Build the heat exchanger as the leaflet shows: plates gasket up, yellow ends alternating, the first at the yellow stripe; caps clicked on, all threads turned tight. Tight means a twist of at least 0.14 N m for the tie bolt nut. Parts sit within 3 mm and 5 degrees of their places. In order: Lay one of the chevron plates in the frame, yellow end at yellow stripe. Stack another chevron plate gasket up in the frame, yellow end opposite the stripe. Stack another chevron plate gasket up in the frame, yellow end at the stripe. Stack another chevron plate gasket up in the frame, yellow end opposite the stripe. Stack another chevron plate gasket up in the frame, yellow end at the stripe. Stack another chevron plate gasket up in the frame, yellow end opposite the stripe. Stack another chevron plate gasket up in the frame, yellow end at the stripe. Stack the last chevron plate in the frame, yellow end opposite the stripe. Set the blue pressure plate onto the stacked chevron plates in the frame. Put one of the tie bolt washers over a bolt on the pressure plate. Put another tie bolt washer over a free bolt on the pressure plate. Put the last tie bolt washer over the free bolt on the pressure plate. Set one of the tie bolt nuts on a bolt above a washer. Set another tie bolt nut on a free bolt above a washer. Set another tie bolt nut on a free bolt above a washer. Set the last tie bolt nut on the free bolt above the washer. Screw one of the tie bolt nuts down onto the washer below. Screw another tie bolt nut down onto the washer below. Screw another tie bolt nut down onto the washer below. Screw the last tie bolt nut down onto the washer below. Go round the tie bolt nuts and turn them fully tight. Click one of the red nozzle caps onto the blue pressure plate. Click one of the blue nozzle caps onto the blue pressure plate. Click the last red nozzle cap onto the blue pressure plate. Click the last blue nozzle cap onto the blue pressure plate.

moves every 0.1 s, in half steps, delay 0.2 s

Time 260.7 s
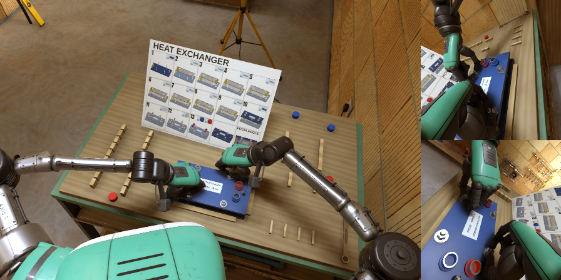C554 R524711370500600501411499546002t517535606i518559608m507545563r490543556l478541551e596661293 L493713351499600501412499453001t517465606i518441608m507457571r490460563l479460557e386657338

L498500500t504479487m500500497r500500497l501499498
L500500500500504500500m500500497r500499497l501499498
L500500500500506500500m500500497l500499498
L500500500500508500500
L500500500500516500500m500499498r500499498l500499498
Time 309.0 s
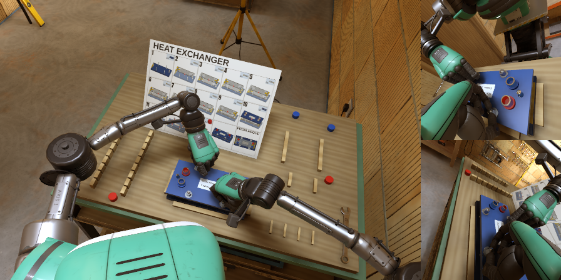C554 R519711347500600501427500568001t518536606i518559608m507543570r490540562l479540556e603661279 L501712373500600501462499592001t518466606i519442608m506457569r490460562l479461556e426666353

Li504520485m500500497r500499497l500499498
Rm500500497r500501497l500501498
Lm500499498l500499498
L498500498500502500500
Ri504480486m500501498r500501499l500501498 L498500498500514500500m500499498r500499499l500499499e512492501
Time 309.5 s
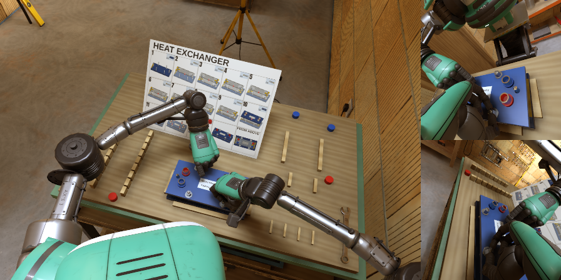C554 R519711347500600501427500568000t518536606i519559608m507543566r490540559l479540554e603661279 L501712373500600500473500596001t518466607i519443609m506457565r490460558l479460553e428666353

L498500498500530500500
L498500498500538500500
Rm500501499r499501499 L498500498500540500500r499499499l500499500
L499500496502540500500
L499500496502538500500
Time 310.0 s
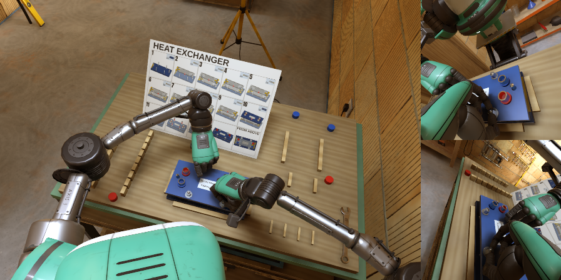C554 R519711347500600501427500568001t518536606i518559608m507544563r490542557l478542551e603661279 L501712373500600500490500600002t518466607i518443609m506455563r490459557l478459551e433665353

L499500496500526500500
hold
hold
L496500499500498502500t500483491i504517489r500499500
L494500499500494502500t500493497i502507496
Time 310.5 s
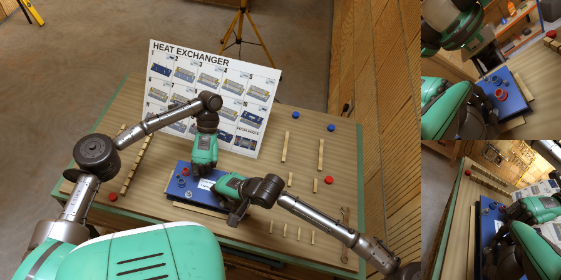C554 R519711347500600501427500568001t518536606i518559608m507545563r490542556l478542551e603661279 L501712373501600500516500599002t520466607i518443609m506455563r490458556l478458551e439665352

L494500501500488502500t500501500i500499500r500501500
L496500501500476500500t501501500r500501500e481496504
L498500502500444500500t501502500i499498500
L500500502500412500500t501503501i500498500
L500498502500396500500t500505500i499494499m500500501r500500501l500500501e396504496
